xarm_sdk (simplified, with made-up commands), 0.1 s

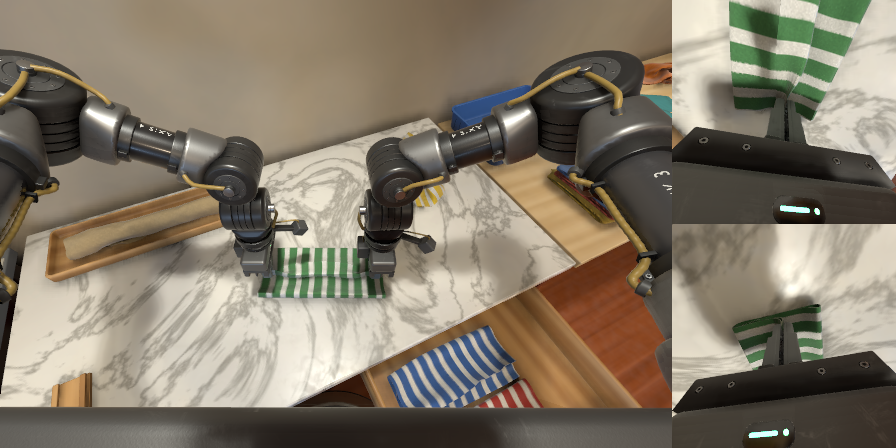R 433 -87 849, -6 -1 -100, -100 1 6, 2. L 435 153 849, -5 0 -100, -100 0 5, 2. Base. Head 0 54. Camera 123 0 1463, 58 0 -81, 0 -100 0
right.set_servo_cartesian([432.9, -86.9, 849.3, 176.8, -0.3, -90.3])
right.set_gripper_position(19)
left.set_servo_cartesian([435.0, 152.6, 848.7, 177.0, 0.2, -89.8])
left.set_gripper_position(19)
base.move(0.0, 0.0, 0.0)
head.move(0.1, 54.4)

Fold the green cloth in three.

right.set_servo_cartesian([434.4, -86.5, 850.7, 177.8, 0.2, -90.3])
right.set_gripper_position(166)
left.set_servo_cartesian([435.4, 152.6, 850.0, 178.3, 0.0, -89.8])
left.set_gripper_position(166)
head.move(0.2, 54.4)
